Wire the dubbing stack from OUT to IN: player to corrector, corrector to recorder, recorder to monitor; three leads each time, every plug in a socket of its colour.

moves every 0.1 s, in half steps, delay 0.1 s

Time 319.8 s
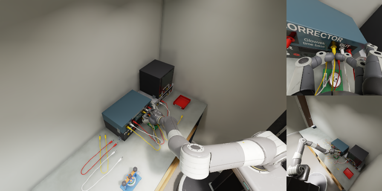C541 R505722441448545573565466568000t500488657i530600675m500511661r470600675e546636308

R500500503t500498500m500502500
R511482498499504501500t500496500m500504500
R530462495497512500500t500495500m500505500e514458480
R557448513493528498500t500490500i500512492m500509499r500512493e518440487
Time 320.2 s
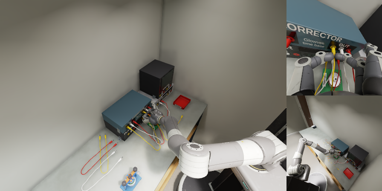C541 R507720441449545573567466567004t500485657i530600675m500513661r470600675e547632307

R580448536489544499500t500493500i500515491r500514491
R600466537486552499500i500515490r500512492
R613482522484556501500i500513490r500513490
R617498503487554501500i500505495r500514489
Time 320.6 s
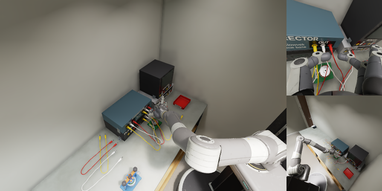C541 R527711447475552582585471545019t500478657i530615665m500520660r470611668e551617309

R618510488487552501500
R617520481489550502500r500505496
R616526477490550504500i500506495r500502498
R613540482488552505500i500506495r500501499
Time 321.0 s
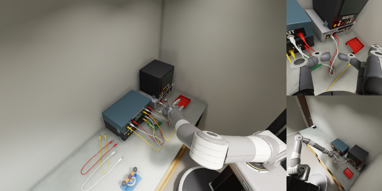C541 R553713444505559581596476512020t500478657i530614666m500521660r470623658e553615307

R605554495488554508500r500502498
R591572515491556511500i500504497r500503497e473532569
R572582530492554512500i500505496e467552583
R548580535494546514500i500505496
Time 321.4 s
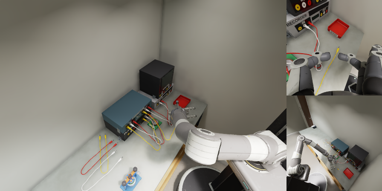C541 R575727444530566569595483474020t500478657i530618663m500521660r470622659e547623320

R526572533495536512500i500505496r500504496
R514552528498526510500i500504496
R507534520500516506500
R502518511500506503500i500504496
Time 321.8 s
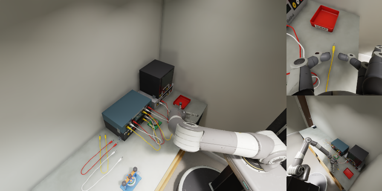C541 R580740450540570559587490452020t500478657i530622660m500521660r470622659e544631331

hold
hold
hold
R507516507
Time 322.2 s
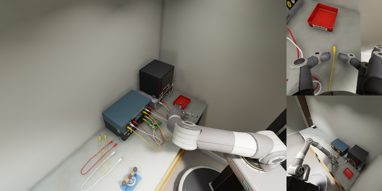C541 R581742451541570558586491450020t500478657i530621660m500521660r470622659e544633333

R516532518
R521542521i500505496
R520544520
R515538514500498500500i500503497
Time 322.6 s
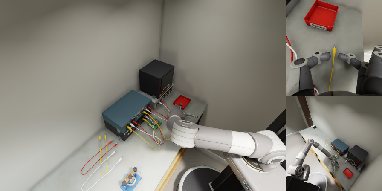C541 R584748455541570558586490450020t500478657i530622659m500521660r470622659e543638338

R509528510
R505516503
Rr500502498
Ri500499501r500502498
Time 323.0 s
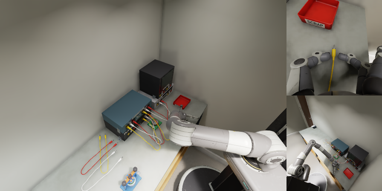C541 R586754457542570558586489451020t500478657i530625656m500521660r470623658e543642342

R500502500
Rt500504501m500495500r500502498
hold
Rt500504500m500495499r500501499
Rt500504500m500494500
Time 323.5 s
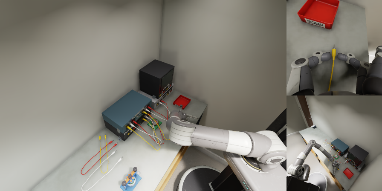C541 R586754457542570558586489451013t500480658i530624657m500517660r470624658e543642342

Rt500504500m500495500
Rm500495500
Rt500504500m500495500
Rt500500499m500499499
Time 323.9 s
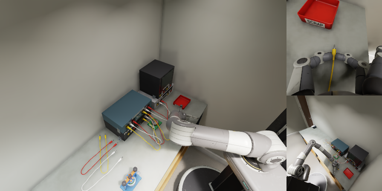C541 R586754457542570558586489451005t500484658i530624657m500512660r470623658e543642342

Rt500508494i500497503m500486491r500499501
Rt500516489i500493506m500474481r500496504
Rt500521485i500493506m500467473r500492507
Ri500492506r500490508
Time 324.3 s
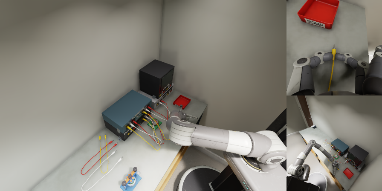C541 R586754457542570558586489451004t500484658i530620661m500512660r470623658e543642342

R500502500t500523484i500492506m500466473
Rt500523483i500492506
Ri500492505
Ri500492505
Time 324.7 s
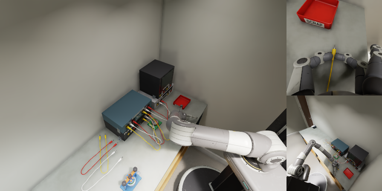C541 R586754457542570557586488451004t500484659i530611668m500511660r470621660e543642342

hold
R497496503i500493504
R496472504503498503500
R493446504503492503500t500524482r500492506
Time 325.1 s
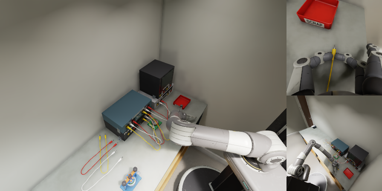C541 R586753457542570557586489451004t500484659i530602673m500511660r470618663e543640342

R483418507500480500500t500523483i500497501m500468475r500492506
R468398515496466496500t500520486i500496502m500472480r500492505
R458404522495454491500t500521485m500470478r500492505
R452422527496448490500t500523483i500497501m500467475r500494504
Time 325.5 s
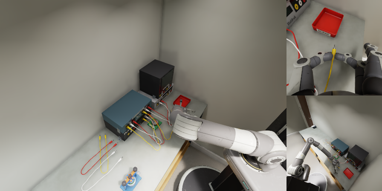C541 R582737459534571562593487464004t500484659i530598675m500511660r470609669e546625341

R450446528499446490500t500524482m500466473r500494504
R450470528502444490500r500496502
R450492528505444490500i500499500r500499500
R449508530506444492500r500501499e518486551
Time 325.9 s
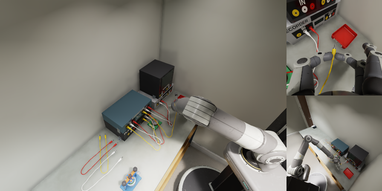C541 R569724466508569572597478510004t500484659i530595676m500511661r470601674e556606348

R450524528506444492500r500498501e511506557
R449540527506444492500e505524563
R446560527507444493500e496548568
R440574526506448495500e492568569
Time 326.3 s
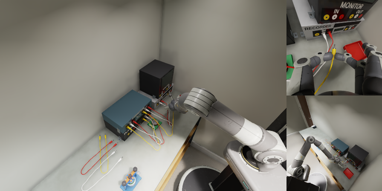C541 R558729472486567573585471543004t500484659i530594676m500511661r470601674e557608357

R443572526504460496500e491566556
R447558528503474497500e493560544
R460538527501486499500e496544528
R473522521
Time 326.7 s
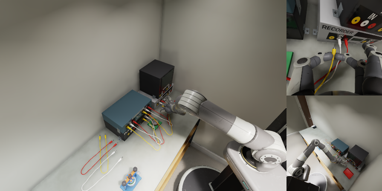C541 R545743478466565568567466566004t500484659i530594676m500511661r470600675e555621369

R487510509
R497502503t500522483m500468475r500498501
Rt500520486i500496502m500472480r500496502
Rt500516488i500492503m500476484r500494503
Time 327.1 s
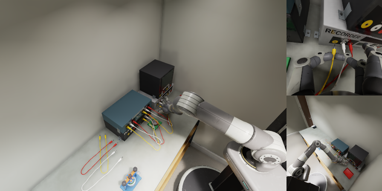C541 R541745481465565568566466567004t500484659i530594676m500511661r470599675e555625371

Rt500513491i500494503m500481489
Ri500499500m500483490r500498500
R500502500501500501500i500503499r500501499
R499504501t500512492i500505498r500501499
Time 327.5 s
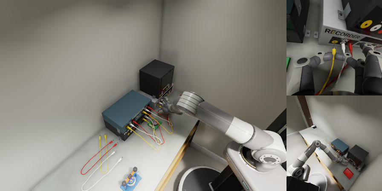C541 R541745481465565568566466567004t500484659i530588679m500511661r470594677e555625371

R496504504501502501500
R493500507
R493498507
R494498505
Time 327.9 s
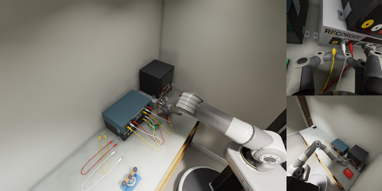C541 R541746481465564569567466566004t500484659i530593677m500511661r470594677e555626371

R494500505
R493500504
R494500502
Rt500514490i500502499m500479486
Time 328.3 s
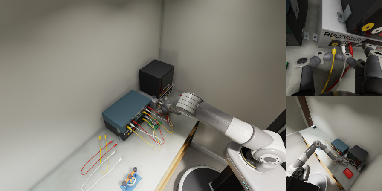C541 R539746483465564569567466566004t500484659i530593677m500511661r470594677e555627371

Rt500517488m500476483
Rt500519487m500473481
Rt500521485m500470478
R499500501501500501500t500523482m500466472
